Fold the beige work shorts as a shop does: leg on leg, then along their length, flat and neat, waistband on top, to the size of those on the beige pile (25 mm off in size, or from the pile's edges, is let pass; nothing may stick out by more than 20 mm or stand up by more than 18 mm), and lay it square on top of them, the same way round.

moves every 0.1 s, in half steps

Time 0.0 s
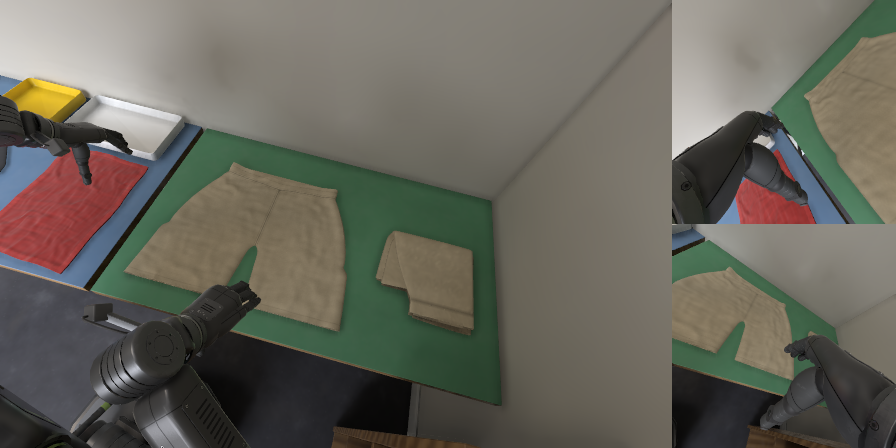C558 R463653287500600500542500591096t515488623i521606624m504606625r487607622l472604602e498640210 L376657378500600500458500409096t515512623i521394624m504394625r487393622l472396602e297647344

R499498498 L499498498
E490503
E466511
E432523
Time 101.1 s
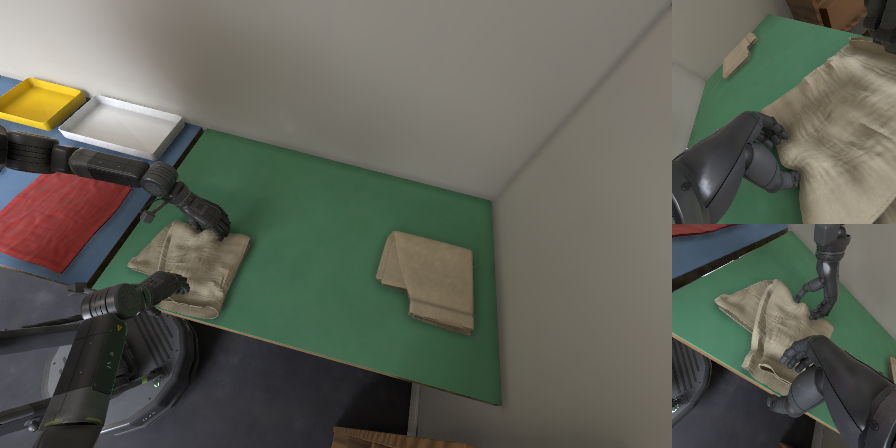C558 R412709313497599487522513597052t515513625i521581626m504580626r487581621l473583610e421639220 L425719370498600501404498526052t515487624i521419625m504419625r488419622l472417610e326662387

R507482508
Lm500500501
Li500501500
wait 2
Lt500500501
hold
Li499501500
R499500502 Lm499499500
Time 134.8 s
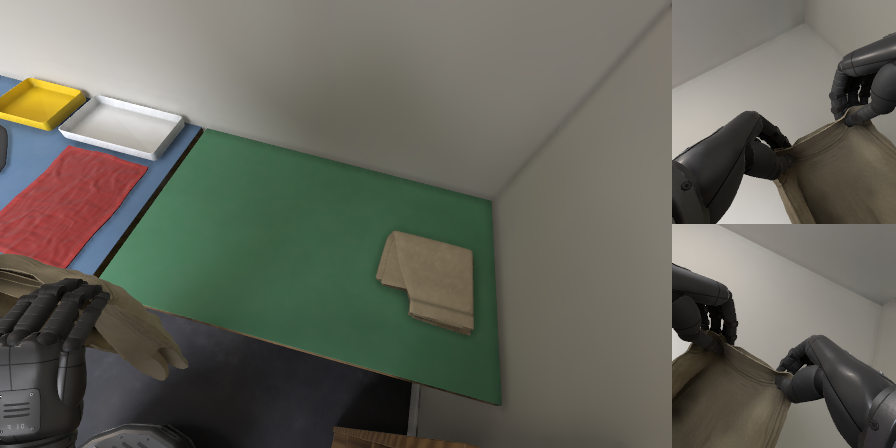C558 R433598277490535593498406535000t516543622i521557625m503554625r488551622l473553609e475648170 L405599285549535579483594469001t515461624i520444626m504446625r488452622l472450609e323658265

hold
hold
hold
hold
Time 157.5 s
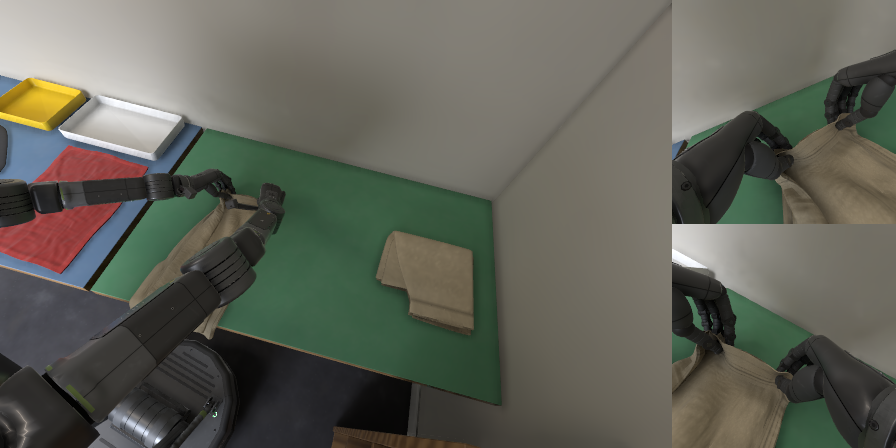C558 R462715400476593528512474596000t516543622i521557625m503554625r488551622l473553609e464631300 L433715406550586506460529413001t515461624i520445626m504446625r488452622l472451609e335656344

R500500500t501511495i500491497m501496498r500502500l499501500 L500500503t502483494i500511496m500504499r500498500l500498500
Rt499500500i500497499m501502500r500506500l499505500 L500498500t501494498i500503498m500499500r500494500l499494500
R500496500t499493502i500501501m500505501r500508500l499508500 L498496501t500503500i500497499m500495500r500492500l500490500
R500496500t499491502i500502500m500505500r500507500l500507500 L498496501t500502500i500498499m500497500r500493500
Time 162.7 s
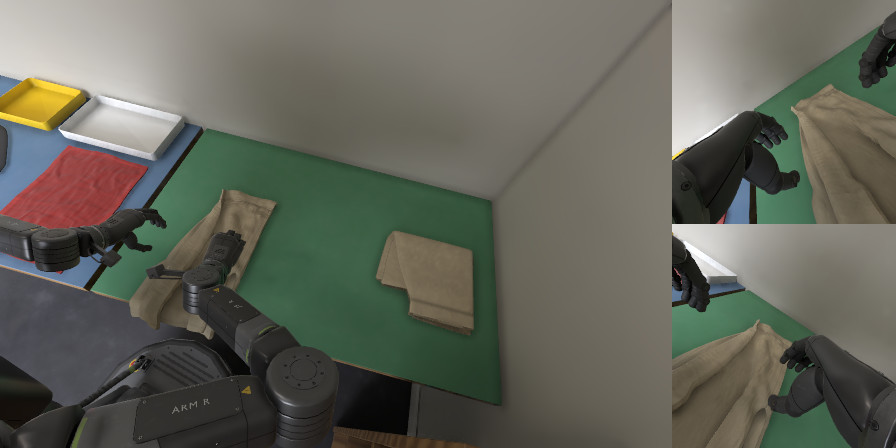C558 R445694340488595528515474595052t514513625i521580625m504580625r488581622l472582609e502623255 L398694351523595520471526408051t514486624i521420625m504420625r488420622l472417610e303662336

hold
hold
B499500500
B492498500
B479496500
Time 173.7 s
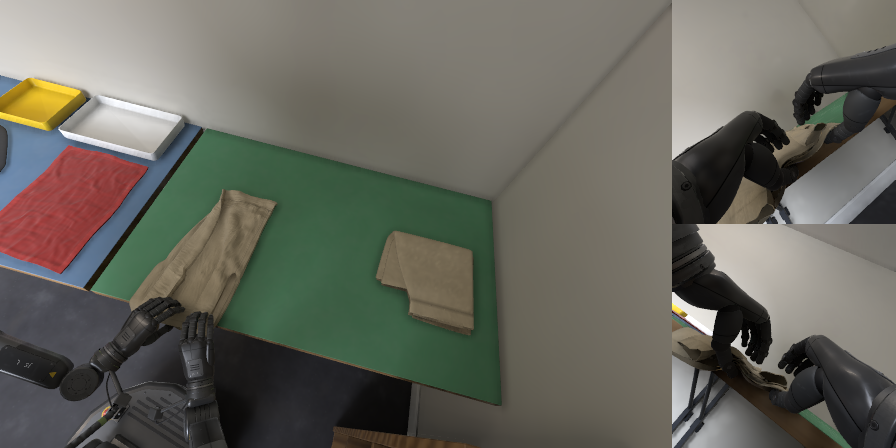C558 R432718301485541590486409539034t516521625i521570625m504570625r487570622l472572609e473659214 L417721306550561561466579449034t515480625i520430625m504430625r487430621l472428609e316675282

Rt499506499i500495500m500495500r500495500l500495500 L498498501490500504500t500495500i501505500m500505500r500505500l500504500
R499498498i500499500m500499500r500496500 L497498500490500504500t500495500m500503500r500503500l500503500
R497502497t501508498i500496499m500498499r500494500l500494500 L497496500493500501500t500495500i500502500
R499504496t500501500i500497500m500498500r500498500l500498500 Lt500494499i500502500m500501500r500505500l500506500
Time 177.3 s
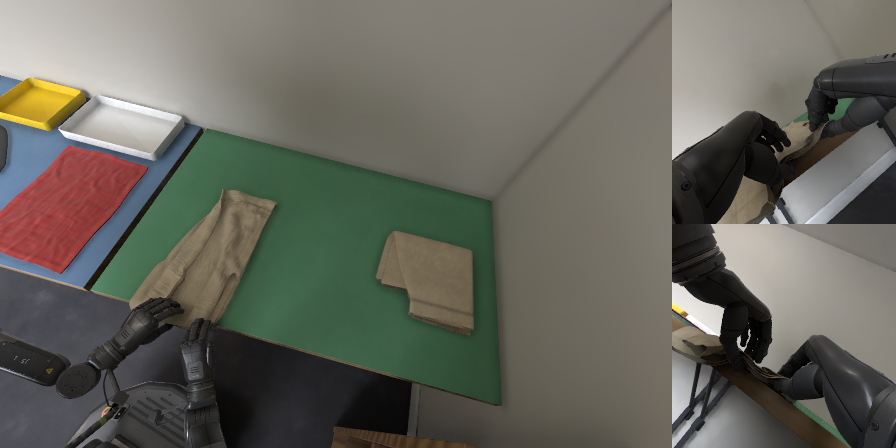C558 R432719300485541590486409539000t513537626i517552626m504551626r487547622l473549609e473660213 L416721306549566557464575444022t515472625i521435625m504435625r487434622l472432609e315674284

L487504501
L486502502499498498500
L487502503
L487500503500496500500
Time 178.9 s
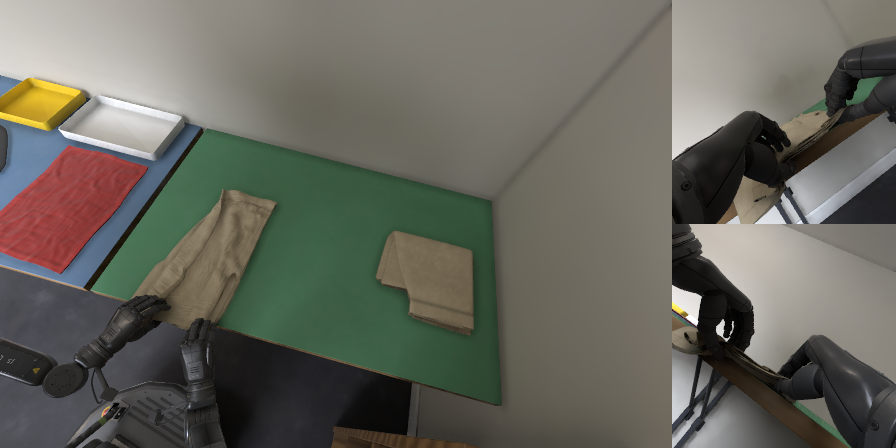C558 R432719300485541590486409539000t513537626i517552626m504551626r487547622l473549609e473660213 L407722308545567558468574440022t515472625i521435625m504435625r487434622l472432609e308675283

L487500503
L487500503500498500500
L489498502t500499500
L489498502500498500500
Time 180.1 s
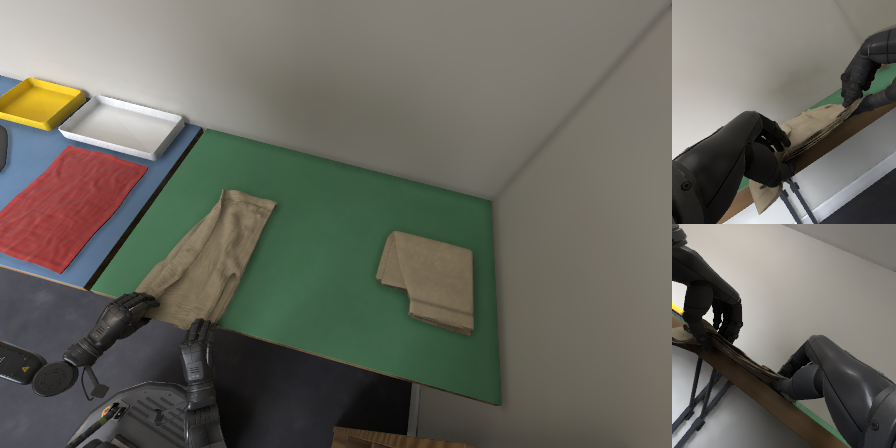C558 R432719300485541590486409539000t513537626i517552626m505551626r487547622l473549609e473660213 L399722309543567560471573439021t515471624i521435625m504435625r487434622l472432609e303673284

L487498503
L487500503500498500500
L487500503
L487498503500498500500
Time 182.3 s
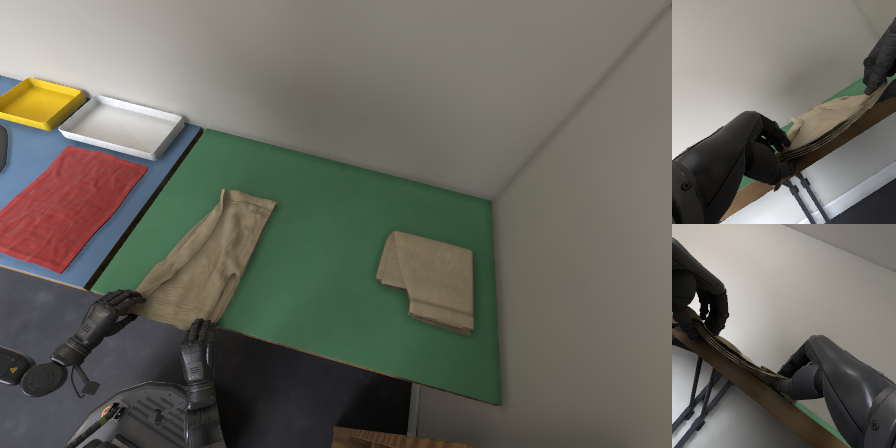C558 R432719300485541590486409539000t513537626i517552626m505551626r487547622l473549609e473660213 L390722312539566565475575439021t515471625i521435625m504435625r487434622l472432609e297673283

L487498503503496500500
L489498502503494500500t500500499
L489498502e500498503
L489498502501496502500
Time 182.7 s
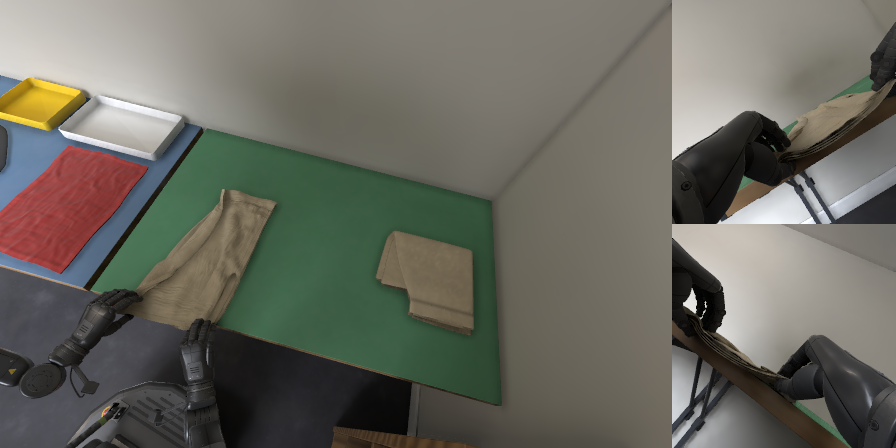C558 R432719300485541590486409539000t513537626i517552626m505551626r487547622l473549609e473660213 L388722312537565567477576439021t515471624i521435625m504435625r487434622l472432609e297673282

L487498503503496500500
L489500502502494499500
L489500502
L494498500500498500500
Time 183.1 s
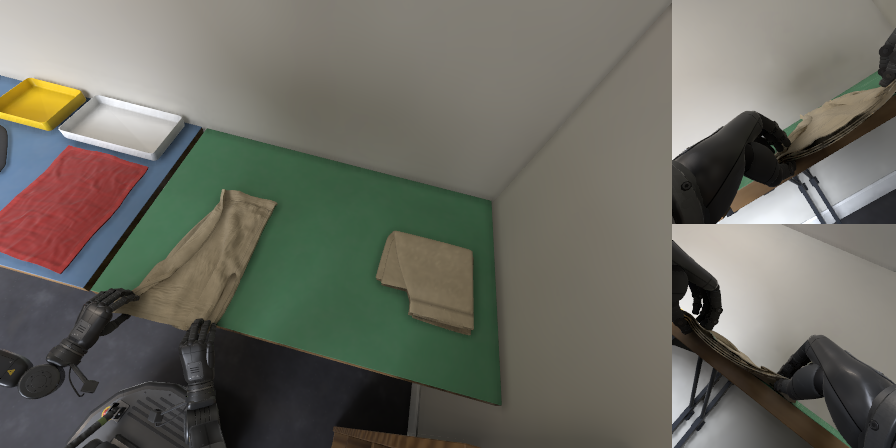C558 R432719300485541590486409539000t513537626i517552626m505551626r487547622l473549609e473660213 L385722313534564569479577439021t515471624i521435625m504435625r487434622l472432609e296673282

L497498500
hold
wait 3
L502492496511500498500
L502484490523500496500t500498500i500502500m500502500r500502500l500502500
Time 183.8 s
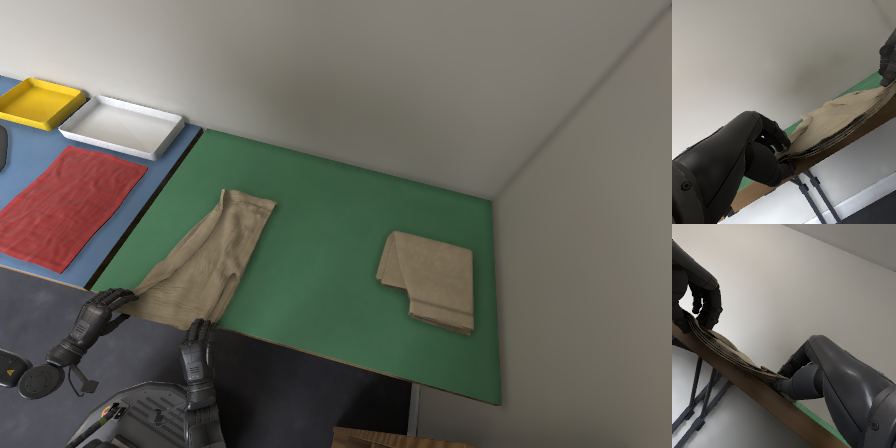C558 R432719300485541590486409539000t513537626i517552626m505551626r487547622l473549609e473660213 L385722313534564569479577440021t515471624i521435625m504435625r487434622l472432609e297673282

L504484486527500495500t500493498i500504499m500502499r500506500l500506500
L505490488524500495500t501485496i500508498m500504499r500506500
L504496489522500494500t502479493i499511497m500506498r500505500l500505500
L499500490517500495500
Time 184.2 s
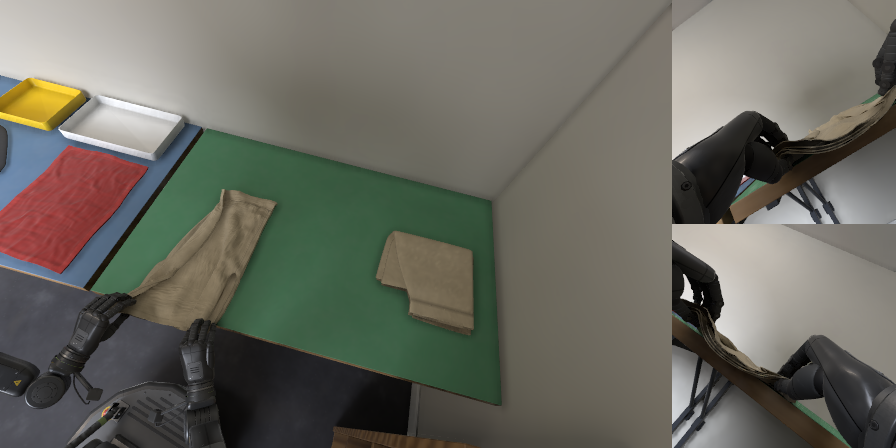C558 R432719300485541590486409539000t513537626i517552626m505551626r487547622l473549609e473660213 L386719311536549579482587455007t516462622i521441624m504438624r487439622l472438609e300676279

L498504491511500498500i500507498m500504499r500503500l500502500
L498504494t501489496i500508497m500504499r500503500l501502500
L497502497502500499500i500509497
Lt501488495m500505498r500502500l500502500
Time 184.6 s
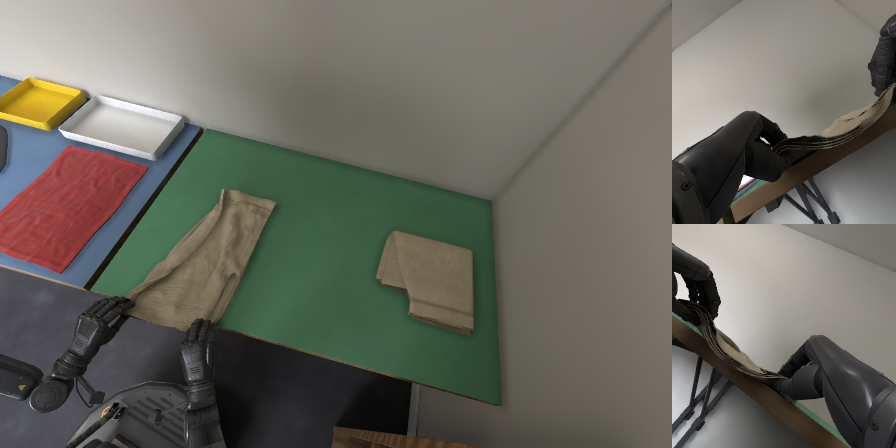C558 R432719300485541590486409539000t513537626i517552626m505551626r487547622l473549609e473660213 L386719309537543582483590461001t516458621i521441624m504441624r487443622l473441609e302677277

Li500510497r500502500l500502500
hold
L499500498t501488495
Lt501487495m500505498l500501500
Lr500501500
hold
Li499511496m501506498r500501500l500501500
hold
Lt501486494
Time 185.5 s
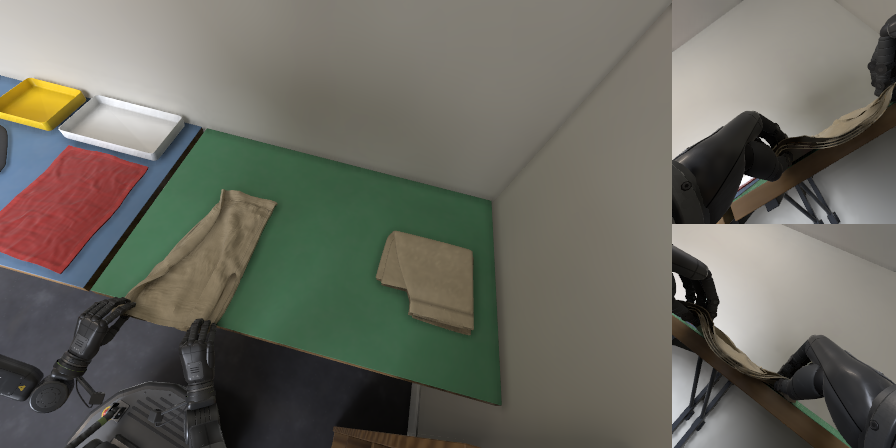C558 R432719300485541590486409539000t513537626i517552626m505551626r487547622l473549609e473660213 L386719309537543582483590461001t516458622i522441625m504442625r487446622l472444609e302677277

Lr500501500
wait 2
R498496501501500502500 L498498501
R500496500500502503500 L497496503
R501494502498502504500 L495494504
R503494500498502507500 L493494504
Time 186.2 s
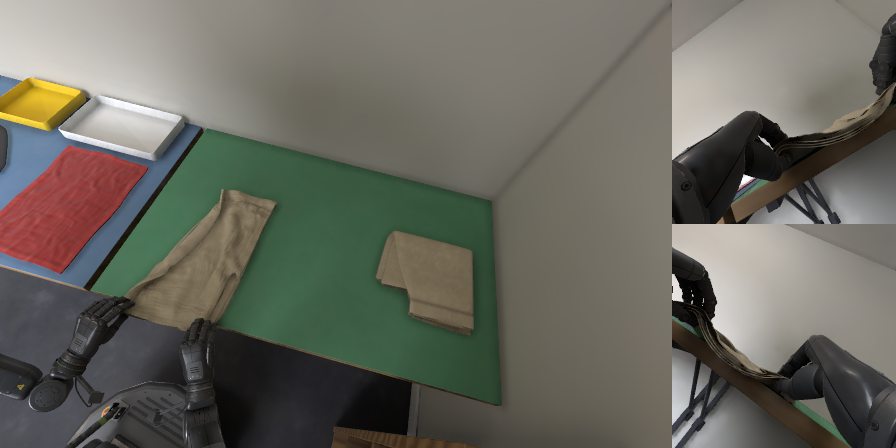C558 R432718300485541590488409539000t513537626i517552626m505551626r487547622l473549609e473660213 L386719310537543582483590461001t516458622i522441625m504442625r487446622l472444609e301677278

R503494500498502507500 L493494504
R502496499498504507500 L493494504
R501496502497504505500 L495494504
R501494502498502507500 L495494504
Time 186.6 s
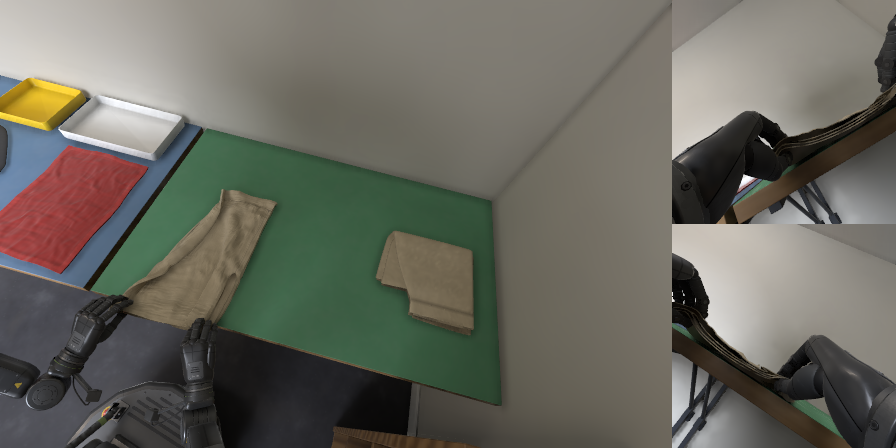C558 R433718300485541590494409541000t513537626i517552626m505551626r487547622l473549609e473659212 L385718310537543582483590461001t516458622i522441625m504442625r487446622l472444609e300676278

R503492500498502507500 L493494504i499512496
R503494500 L493494504
R503496500498502504500 L493494504
R503494500498502507500 L494492505m500506498l500501500
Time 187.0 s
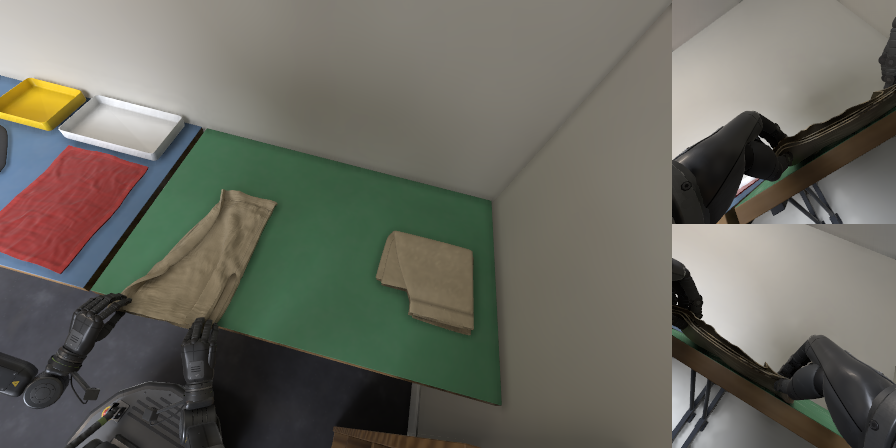C558 R433717300484542590498409542000t513537626i517552626m505551626r487547622l473549609e474659212 L384717311537543582483590461001t517458622i522441625m504442625r487446622l472444609e299676279

R500498500500500500500 L500498500
hold
Lt501485494r500501500
hold
L497500500
hold
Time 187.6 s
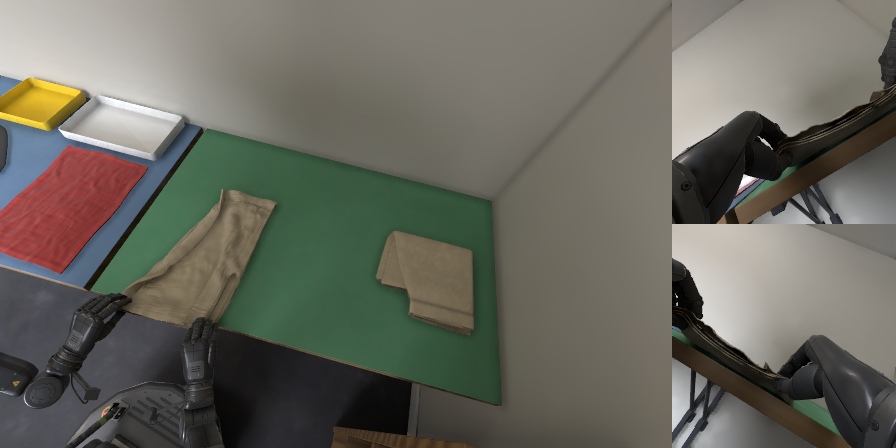C558 R433717300484542590497409542000t513537626i517552626m505551626r487547622l473549609e474659212 L384717311537543582483590461001t517458622i522441625m504442625r487447622l472445609e299676279

Li499513496
hold
Lm500506498
Lt501484493m500507497r500501500l500501500
R498496501 L498496501
R500490506 L500488506t501483493i498513495
R501480510497500500500 L501480510497500500500
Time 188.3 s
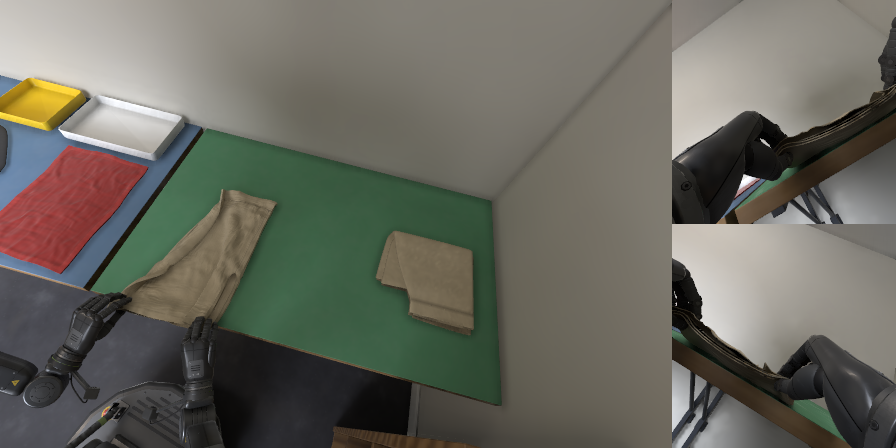C558 R433716301484542590497409542000t513537626i517552626m505551626r487547622l473549609e474659212 L384716312537543582483590461001t516458622i521442626m503443625r487448622l472446609e298675279

R503474513 L503474513
R505470514496500501500 L503472516497500500500r500501499
R505468517 L503468519497500500500
R504464520497502503500 L502462520496500501500
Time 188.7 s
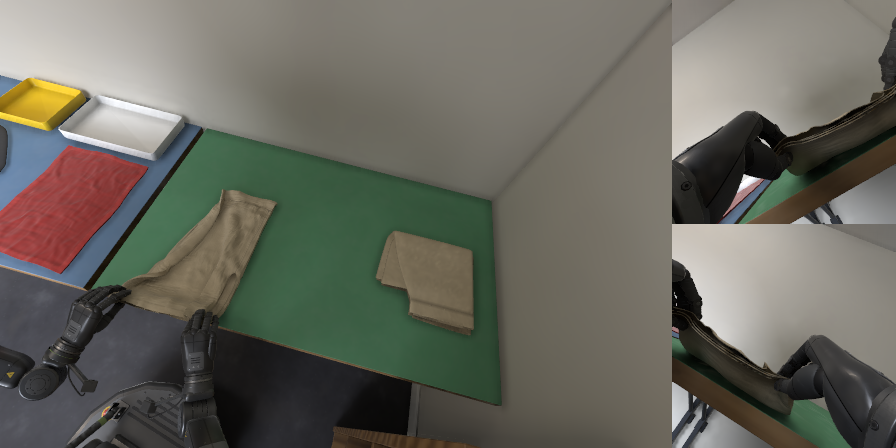C558 R434710304484544588498410544000t513537626i517552626m505551626r487547622l473549609e477655212 L385710315537545581483589458001t516458622i521442626m503443625r487449621l472446609e296673282

R504460520496502501500 L503460521
R503456521494500502500 L504456523496500501500
R504454523494500502500 L504454523496500501500e488478526
R505450524 L505450524496500501500
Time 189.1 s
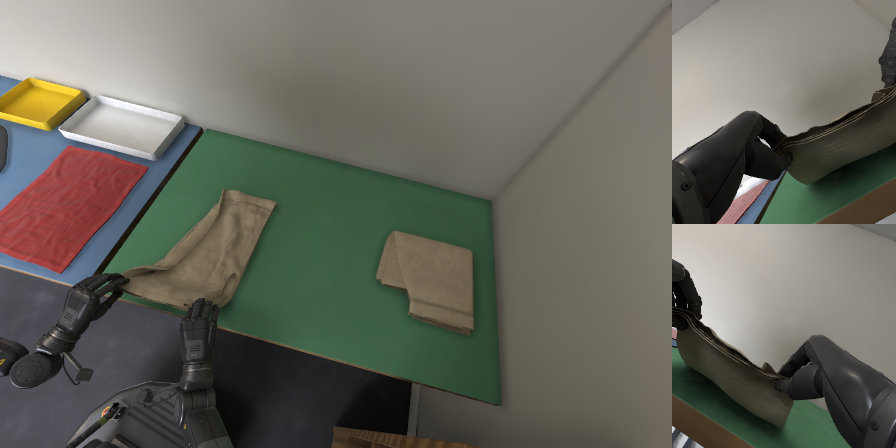C558 R435702308484547587500412548000t513537626i517552626m505551626r487547622l473549609e481650212 L386702320537548580482588456001t516458622i521442626m503443625r487449621l472446609e294670286

R507446526496502501500 L504448526496500501500
R505444527494500502500e520466504 L504446529496500501500
R505442530493500504500e519464507 L504442529494500500500
R507440529494500502500e518466505 L505440530494500500500
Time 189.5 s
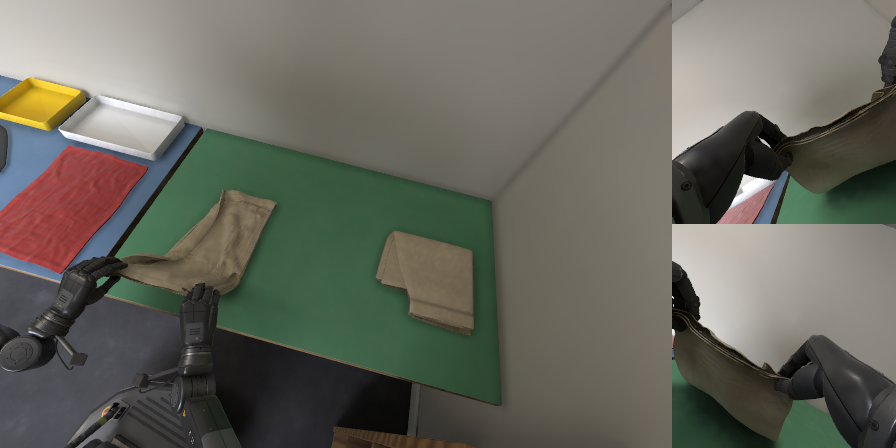C558 R436691314483550585502414551000t513537626i517552626m505551626r487547622l473549609e484644212 L387691325536551578482586452001t516458622i521442626m503443625r487449621l472446609e291665291

R507438529493502501500e517468504 L507438529493500501500
R508434530493500501500e517464504 L506434532494500502500
R506434532491500502500e515464505 L506434532493500501500
R508432533491500502500e514462507 L505432533493500501500
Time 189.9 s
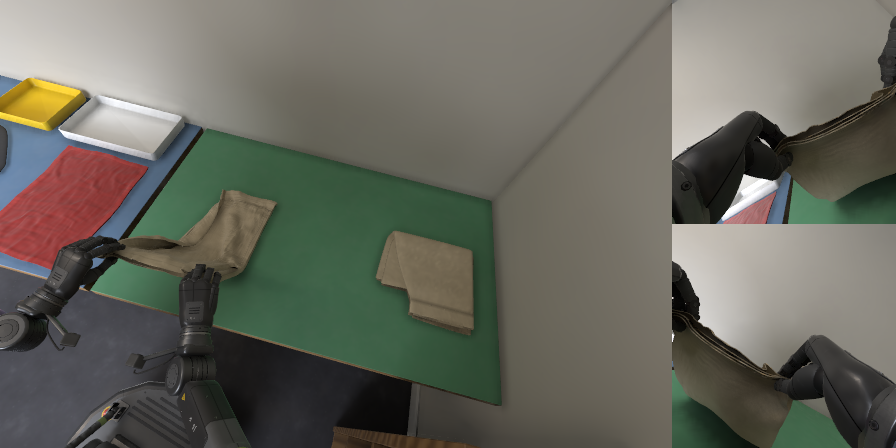C558 R438678321483555582503417556000t513537626i517552626m505551626r487547622l473549609e488637213 L389678332536556575481583448001t516458622i521442626m503443625r487449621l472446609e290660296

R508432533491500502500e512462511 L506430534491500502500
R508428533493500501500e512456514 L506428534491500502500
R508428533493500501500 L506430534491500502500
R506426534491500502500 L505428533493500501500
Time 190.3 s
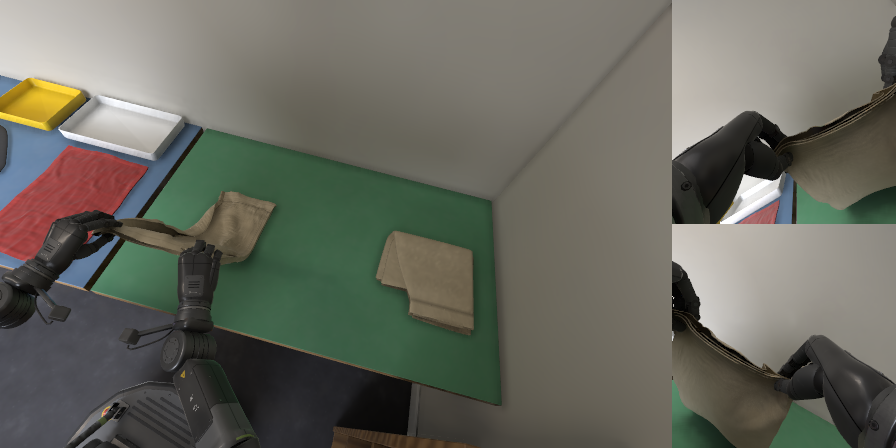C558 R439666327482559579504420560000t513537626i517552626m505551626r487547622l473549609e490628216 L391666338535560572479580443001t516458622i521442626m503443625r487449621l472446609e290653302

R506428532491500502500 L506428532493500501500e505460530
R505428530493500501500 L505426530491500502500
R505426527493500501500e504442520 L505424527493500501500
R505428524493500501500e505436517 L503428524493500501500
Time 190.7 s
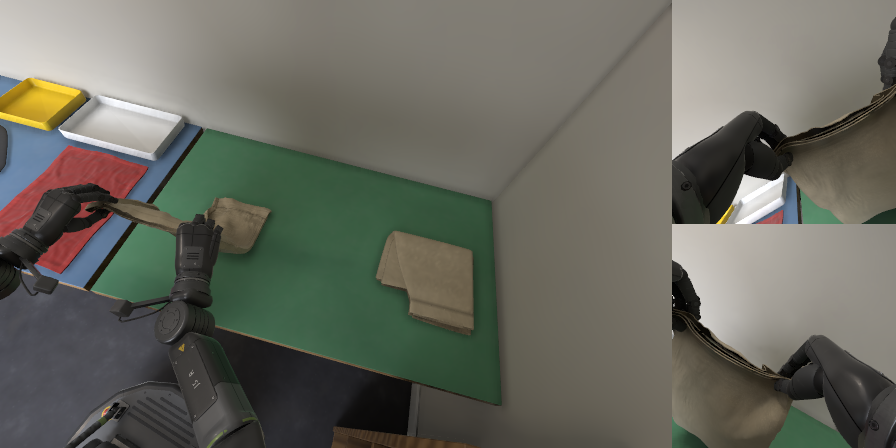C558 R441652334481563575505424565000t513537626i517552626m505551626r487547622l473549609e491618220 L392652345534565568478576439001t516458622i521442626m503443625r487449621l472446609e291645308

R504428520496500501500e503438513 L503428521496500501500
R505428517496502501500 L503426519496500501500
R503428516 L503428516l500501500
R502430514497500500500 L502430514497500500500
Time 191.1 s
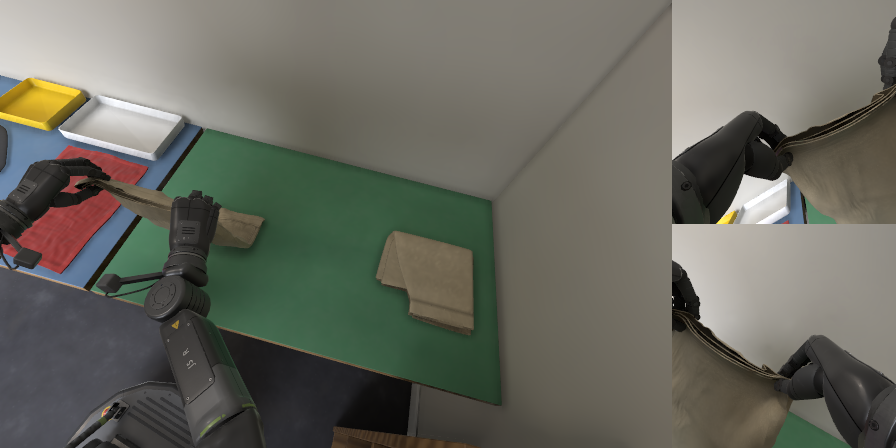C558 R442638338481565573506426567000t513537626i517552626m505551626r487547622l473549609e491606222 L393638349534567566477574436001t516458622i521442626m503443625r487449621l472446609e293638312

R503432513497500500500 L502432514497500500500e512462519
R502432511497500500500 L501434513e513460518
R502434511497500500500 L501434513498500501500
R502438509 L501438510
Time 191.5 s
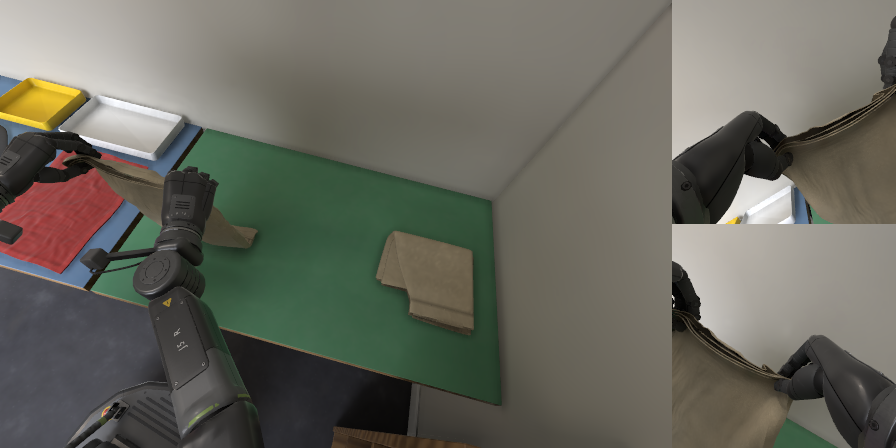C558 R442623341481567572506428569000t513537626i517552626m505551626r487547622l473549609e490595224 L394623353533569564477572435001t516458622i521442626m503443625r487449621l472447609e296631316

R502440509498500501500e490444501 L501440507497500500500
R502442506498500501500 L500444506
R501446504 L500446506
R500450503 L500450506498500501500
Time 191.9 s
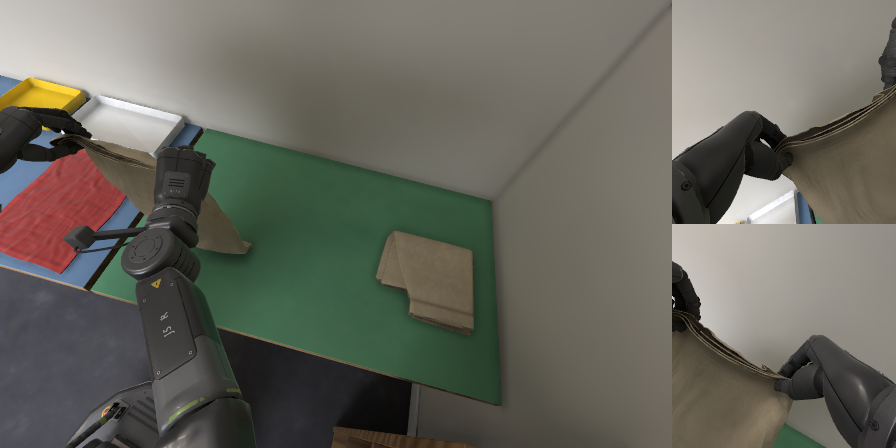C558 R443613343480568571506429570000t513537626i517552626m505551626r487547622l473549609e488585224 L394613354533570563477571434001t516458622i521442626m503443625r487449621l472447609e298626318

R501452504499502498500 L500452503e511470509
R500456503 L498458501e507472508
R498460501500500500500 L498460501
R500466500 L498464501
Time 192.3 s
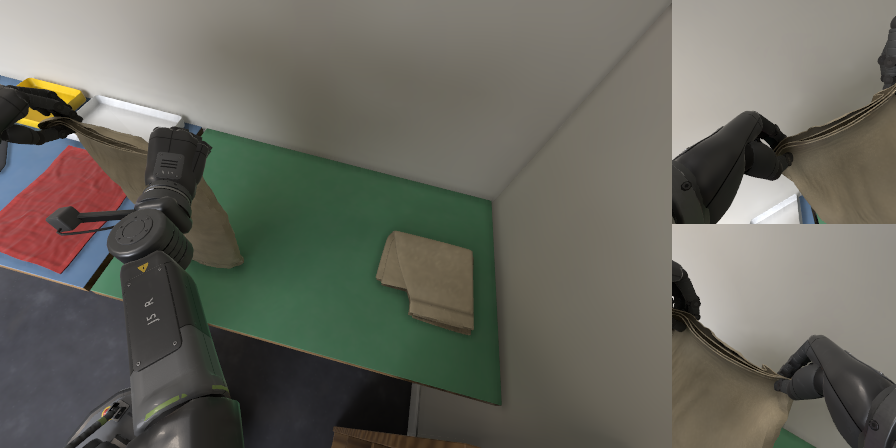C558 R443605344481568571506429570000t513537626i517552626m505551626r487547622l473549609e486578224 L394606355533570563477571433001t516458622i521442626m503443625r487449621l472447609e300620319

R500468500 L500468500
R499474498 L499476498
R500484497 L499486498
hold
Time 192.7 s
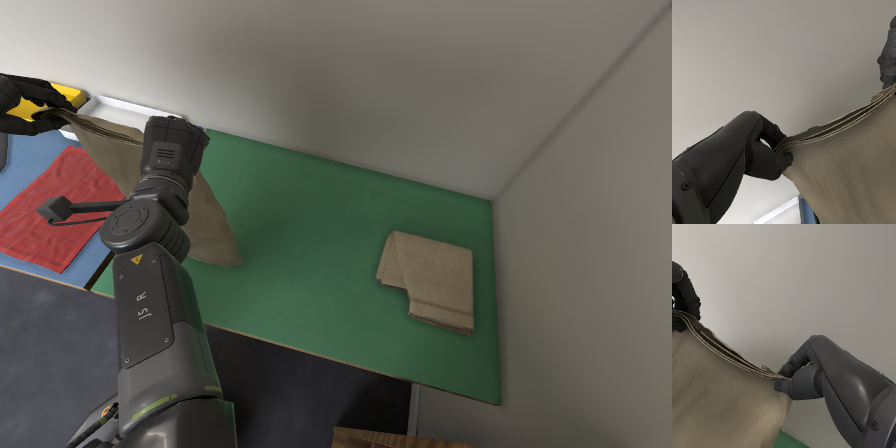C558 R443601344480568571506429570000t513537626i517552626m505551626r487547622l473549609e485574223 L395601356533570563477571433001t516458622i521442626m503443625r487449621l472447609e301618320

L497496497
hold
hold
hold
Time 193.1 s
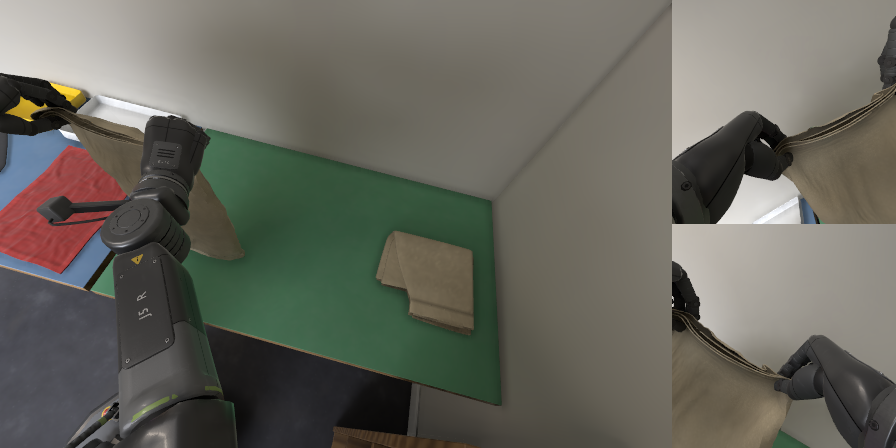C558 R443601344480568571506429570000t513537626i517552626m505551626r487547622l473549609e485574223 L395601355533570563477571433001t516458622i521442626m503443625r487449621l472447609e301618320

hold
hold
hold
hold
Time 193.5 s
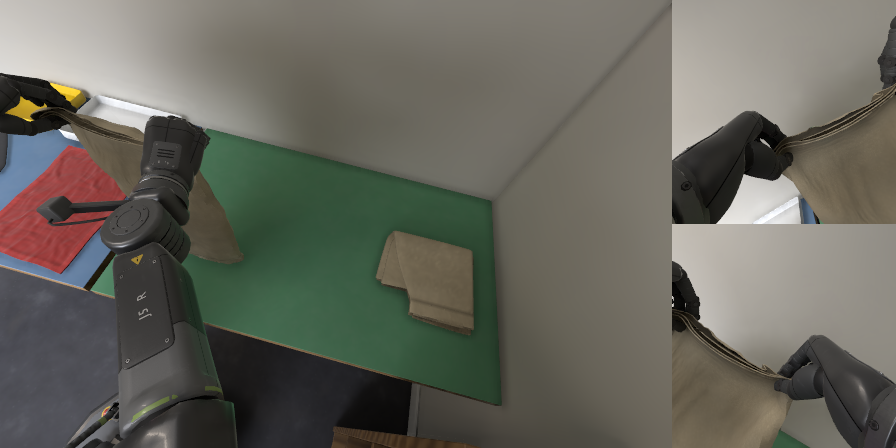C558 R443601344480568571506429570000t513537626i517552626m505551626r487547622l473549609e485574223 L395601355533570563477571433001t516458622i521442626m503443625r487449621l472447609e301618320

hold
hold
hold
hold
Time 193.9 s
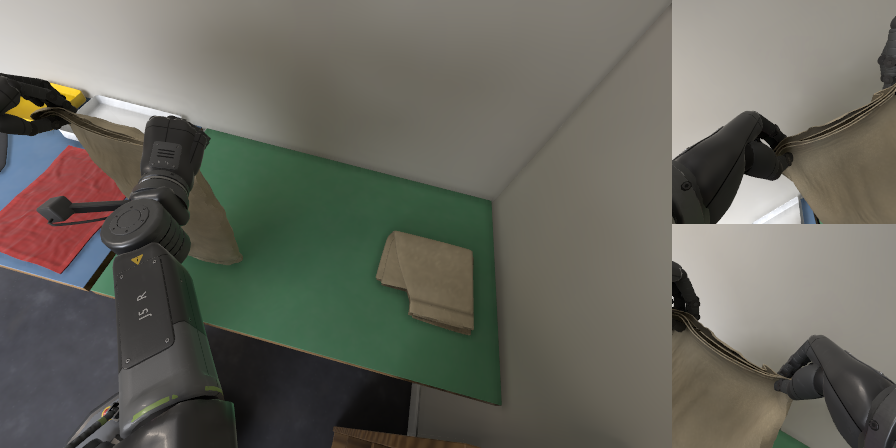C558 R443601344480568571506429570000t513537626i517552626m505551626r487547622l473549609e485574223 L394601355533570563477571433001t516458622i521442626m503443625r487449621l472447609e301618320

hold
hold
hold
hold
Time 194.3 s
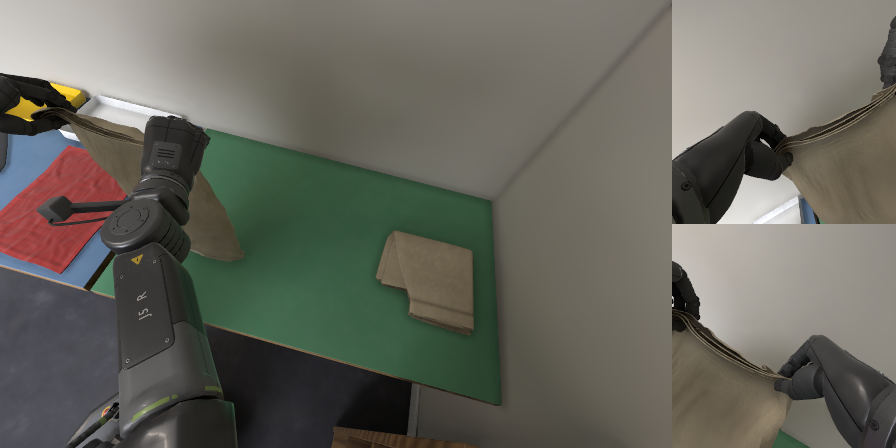C558 R443601344480568571506429570000t513537626i517552626m505551626r487547622l473549609e485574223 L394601355533570563477571433001t516458622i521442626m503443625r487449621l472447609e301618320

hold
hold
hold
hold
